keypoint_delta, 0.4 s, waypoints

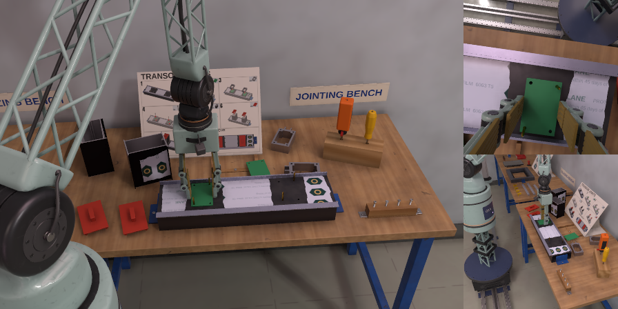R -114 908 1007, 0 100 0, -100 0 -6, 63. Base. Camera 993, -2 61 79, 100 3 0

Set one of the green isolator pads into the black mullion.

R500500500519500501481500499 B500500500
